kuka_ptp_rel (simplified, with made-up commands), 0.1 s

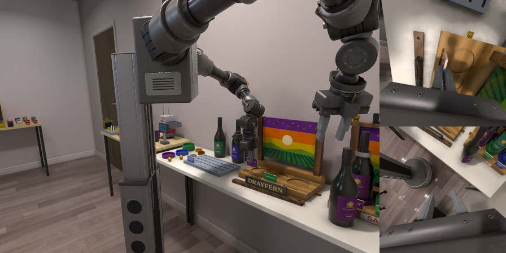R joints 111 48 -125 105 -53 22 -127, 505 -298 390, -3 34 -94, 99 10 0, 40. L joints 63 40 -109 106 -58 -37 107, 400 281 116, 12 5 -99, 69 71 12, 4. Torso joints 912. Base. Camera 209 -919 542, -11 98 -19, 99 11 -4

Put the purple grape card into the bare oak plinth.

R: PTP_REL {A1 -0.07, A2 0.11, A3 -0.06, A4 -0.17, A5 0.06, A6 0.10, A7 -0.26}
L: PTP_REL {A1 0.03, A2 -0.22, A3 0.00, A4 0.09, A5 -0.31, A6 -0.12, A7 0.42}
L: GRIP(4.5)
